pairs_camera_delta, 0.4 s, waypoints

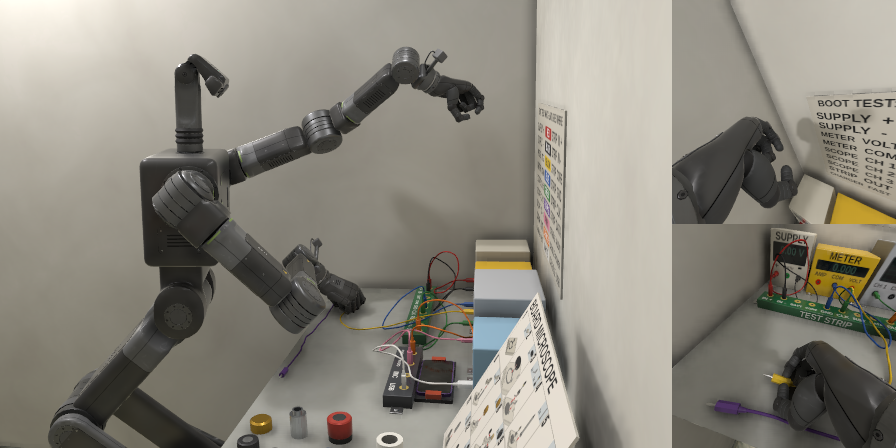R 36 239 1731, 15 75 64, 96 4 -27, 0, tips 18 36 105, 20 57 106, 6 43 71, -10 40 63, -21 39 57. L 350 -268 1555, 47 88 6, -76 45 -47, 12, tips 17 -28 106, 17 -67 108, 6 -43 74, -10 -40 66, -22 -39 59. Base. Camera 1339, -5 -98 -21

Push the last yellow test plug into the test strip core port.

R: position x=-1 y=+2 z=+1 rotation rx=-0.1 ry=-0.2 rz=+0.4 grip=+1 thumb thumb_x=+1 thumb_y=+13 thumb_z=-7 index index_x=+2 index_y=-14 index_z=-7 middle middle_x=+0 middle_y=+0 middle_z=-4 ring ring_x=+0 ring_y=+0 ring_z=-5 little little_x=+0 little_y=+1 little_z=-3 | L: position x=+0 y=+0 z=+1 grip=-1 thumb thumb_x=+0 thumb_y=+0 thumb_z=+0 index index_x=+0 index_y=+1 index_z=+0 middle middle_x=+0 middle_y=+0 middle_z=+0 ring ring_x=+0 ring_y=+0 ring_z=+0 little little_x=+0 little_y=+0 little_z=+0 | base forward=+0 left=+0 turn_left=+0.0
